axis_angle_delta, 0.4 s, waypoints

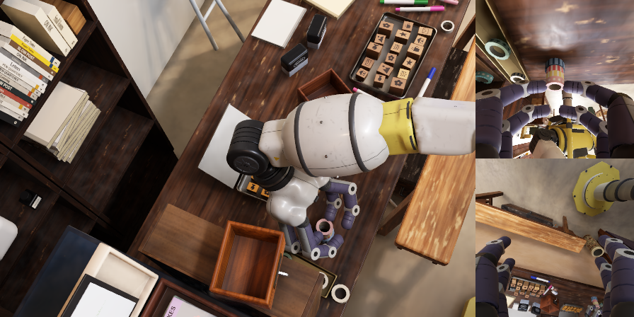R 550 -60 202, 7 16 -98, -93 37 0, 202, tips 29 -117 235, 29 116 235, -29 116 235, -29 -116 235. L 472 624 70, -46 -40 -79, 66 -75 0, 31, tips 30 28 210, 29 -28 210, -29 -21 209, -29 22 208. Camera 200 794 1279, 40 0 -92, -29 -95 -12

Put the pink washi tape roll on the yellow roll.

right position: 0.0 0.1 0.0; rotation: -0.12 -0.32 -0.94 0.2; index: 0.0 0.0 0.0; middle: 0.0 0.0 0.0; ring: 0.0 0.0 0.0
left position: 0.0 0.0 -0.1; rotation: 0.98 -0.17 0.08 0.1; gripper: 3.5; thumb: 0.0 0.3 0.0; index: 0.0 -0.3 0.0; middle: 0.0 -0.3 0.0; ring: 0.0 0.3 0.0
